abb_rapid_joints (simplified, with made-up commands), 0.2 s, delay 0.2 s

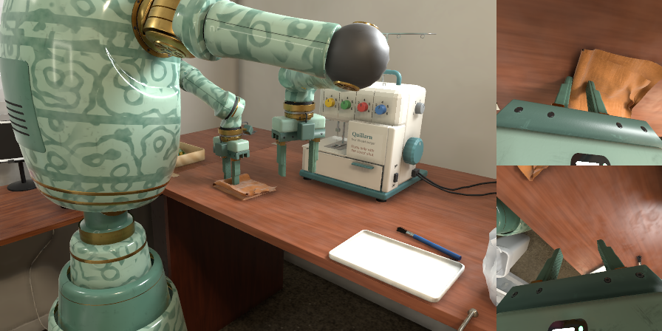R joints 70 74 -83 135 100 -98 24, 332 -302 124, 1 -1 -100, 92 -38 1, 66. L joints 78 8 -107 94 92 -84 -66, 374 -22 14, -1 -3 -100, -4 -100 3, 28. Torso joints 317. Base. Camera -355 -870 416, 65 69 -31, 73 -68 0
T_ROB_R: MoveAbsJ [69.9,74.3,-83.0,134.5,99.6,-97.8,23.6], v10, fine, tool0;
T_ROB_R: g_MoveTo 65.8;
T_ROB_L: MoveAbsJ [77.6,8.0,-107.2,93.9,91.9,-83.9,-65.9], v10, fine, tool0;
T_ROB_L: g_MoveTo 27.7;
Set_torso [316.6];
Set_base [0.0,0.0,0.0];

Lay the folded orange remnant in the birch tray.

T_ROB_L: MoveAbsJ [77.3,7.5,-107.2,93.4,91.7,-83.7,-65.9], v20, fine, tool0;
T_ROB_L: g_MoveTo 19.7;
